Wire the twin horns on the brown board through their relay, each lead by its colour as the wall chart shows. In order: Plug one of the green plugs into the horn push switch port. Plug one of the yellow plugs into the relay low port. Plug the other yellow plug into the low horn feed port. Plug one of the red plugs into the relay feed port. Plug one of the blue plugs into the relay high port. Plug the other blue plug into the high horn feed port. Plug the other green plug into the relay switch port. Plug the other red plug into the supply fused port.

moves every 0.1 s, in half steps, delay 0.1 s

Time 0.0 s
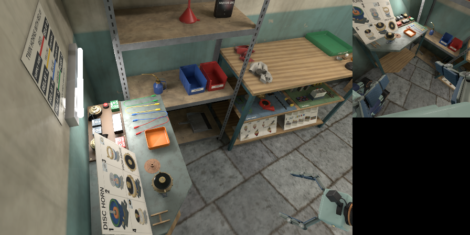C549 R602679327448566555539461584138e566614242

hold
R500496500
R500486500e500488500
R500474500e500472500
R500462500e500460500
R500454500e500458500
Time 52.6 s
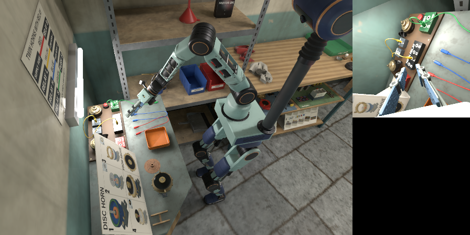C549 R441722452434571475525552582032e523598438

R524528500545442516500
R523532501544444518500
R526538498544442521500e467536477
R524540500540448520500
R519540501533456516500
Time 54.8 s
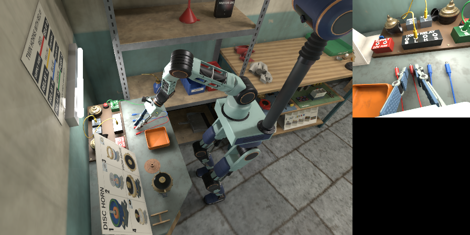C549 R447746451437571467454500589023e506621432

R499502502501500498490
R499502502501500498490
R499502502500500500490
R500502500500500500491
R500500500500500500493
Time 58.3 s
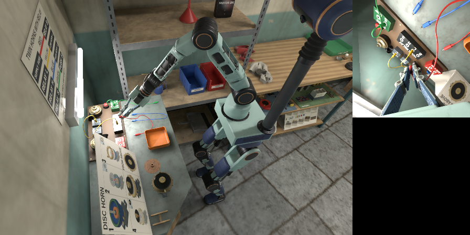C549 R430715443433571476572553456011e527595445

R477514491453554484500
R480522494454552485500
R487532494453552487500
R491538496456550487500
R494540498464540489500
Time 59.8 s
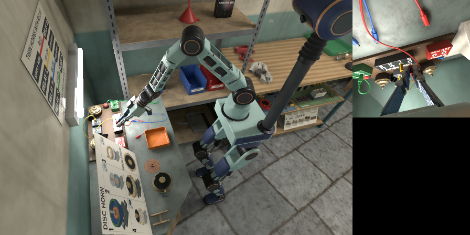C549 R425730441432570479529500404011e516605449

hold
R501506498498500499500
R501510498
R500512500
R500512500
R500510500
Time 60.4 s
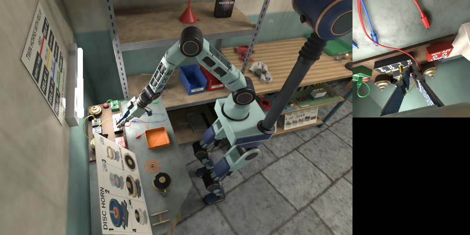C549 R425732441432570478529499404011e515606450

R502512501
R502514501
R502516501
R502518501
R503520502
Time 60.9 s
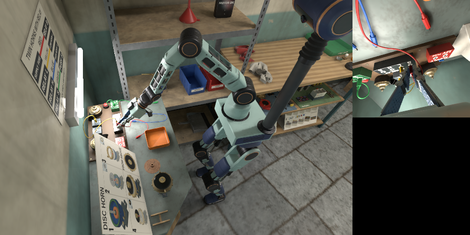C549 R425733441431569478529499404011e514607449

R503524502
R504526501
hold
hold
hold
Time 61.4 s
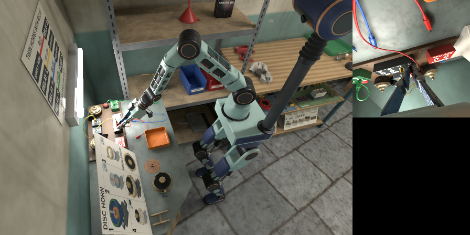C549 R425734441431568478529499404011e513608449

R502510501
R500504500
R498498499
R498494499
hold
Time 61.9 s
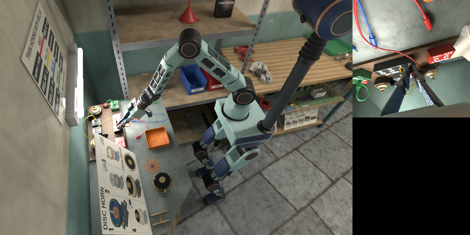C549 R425734441432570478529499404011e514608449

hold
R498494499499500502510
hold
hold
hold
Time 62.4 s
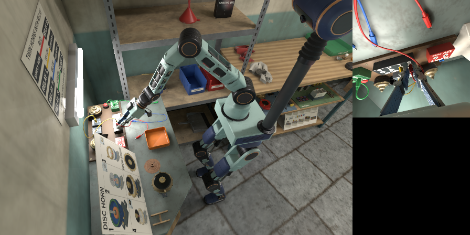C549 R424733441432570478529499404021e514607449

R509492504
R525472510
R539450517496504499500
R546438525488512496500
R544440528477524491500e560450529
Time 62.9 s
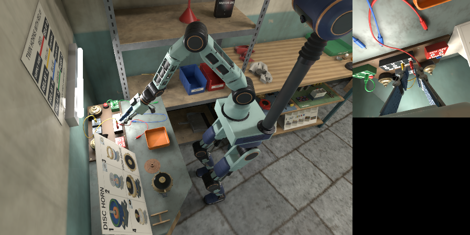C549 R432724445432570478525494403021e523598453

R536452529465536488500
R527468528454546485503
R520476531448550484500
R517482531448550484504
R513488534451550483500
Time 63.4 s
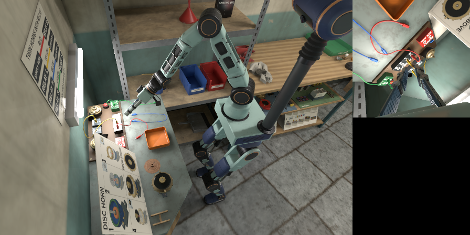C549 R439714453432570478482455413026e535591464

R512496532451552483500
R511500534448552484500
R509506533448552484504
R505508535448554484500
R504512529450554485500
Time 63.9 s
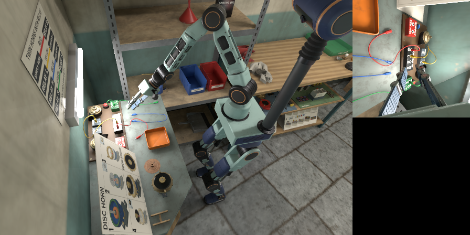C549 R441714462433571478439431462030e539593477

R505516528450552485500
R505518528450552485500
R504520529448552484500
R503522527450552485500
R502524526450552485500e505528545
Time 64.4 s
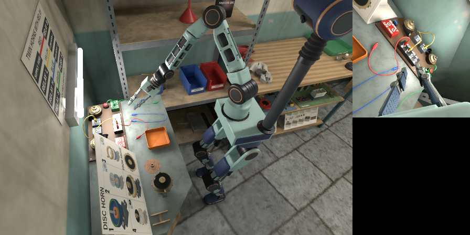C549 R442719469433571478426439529030e542599492

R502528521450552485500e504530544
R502530521453552484500e505534545
R504534522451552483500e503536541
R504536519451550486500e502540543
R502542518456548487500e499544543
